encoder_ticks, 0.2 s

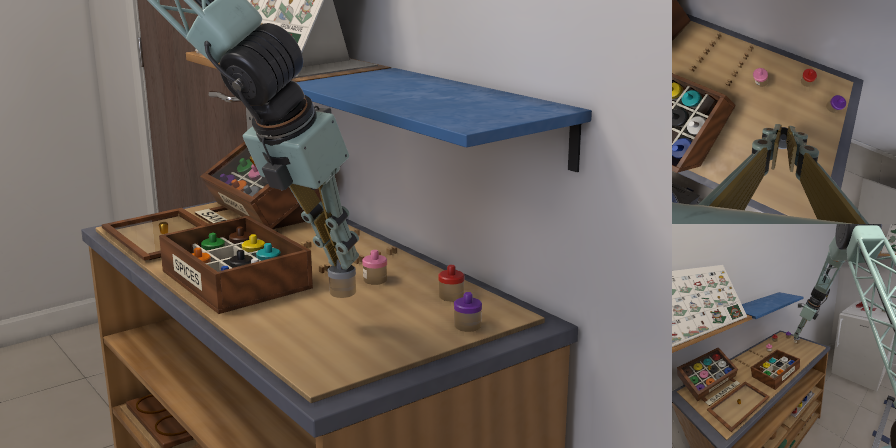R joints 46 49 87 36 37 -88, 779 -597 962, 40 10 -91, 26 -97 1, 12. Torso joints 152. Base. Camera 58 -1771 1480, 49 81 -33, 85 -53 -4
2568,2603,3034,2455,2473,1043,12,152,0,0,2048

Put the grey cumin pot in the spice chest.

2550,2558,3116,2471,2455,1033,0,152,0,0,2048
